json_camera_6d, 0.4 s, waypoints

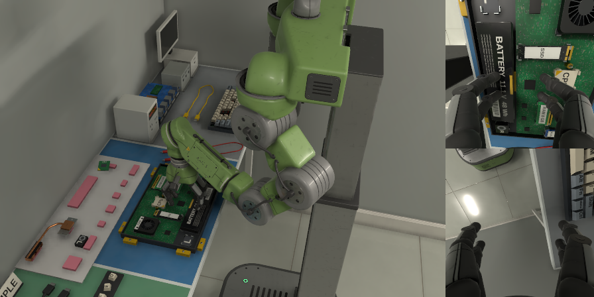R 228 -252 1997, -2 79 61, -87 -32 38, 126, tips 18 -74 147, 18 74 147, -18 74 147, -18 -74 147. L -112 159 1533, 5 80 60, -96 -12 24, 66, tips 18 41 147, 18 -41 147, -18 -40 147, -18 41 147. Base. Camera 1109, 2 -79 -62
{"right": {"position": [0.228, -0.252, 1.997], "rotation": [-0.494, 0.527, -0.692, -0.870, -0.315, 0.380], "gripper": 0.126, "thumb": [0.018, -0.074, 0.147], "index": [0.018, 0.074, 0.147], "middle": [-0.018, 0.074, 0.147], "ring": [-0.018, -0.074, 0.147]}, "left": {"position": [-0.112, 0.159, 1.533], "rotation": [-0.265, 0.591, -0.762, -0.963, -0.124, 0.239], "gripper": 0.066, "thumb": [0.018, 0.041, 0.147], "index": [0.018, -0.041, 0.147], "middle": [-0.018, -0.040, 0.147], "ring": [-0.018, 0.041, 0.147]}, "base": [0.000, 0.000, 0.000]}

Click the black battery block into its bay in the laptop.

{"right": {"position": [0.227, -0.252, 1.997], "rotation": [-0.494, 0.528, -0.691, -0.870, -0.315, 0.380], "gripper": 0.126, "thumb": [0.018, -0.074, 0.147], "index": [0.018, 0.074, 0.147], "middle": [-0.018, 0.074, 0.147], "ring": [-0.018, -0.074, 0.147]}, "left": {"position": [-0.106, 0.159, 1.531], "rotation": [-0.264, 0.592, -0.761, -0.964, -0.140, 0.225], "gripper": 0.063, "thumb": [0.018, 0.041, 0.147], "index": [0.018, -0.039, 0.147], "middle": [-0.018, -0.039, 0.148], "ring": [-0.018, 0.041, 0.147]}, "base": [0.000, 0.000, 0.000]}
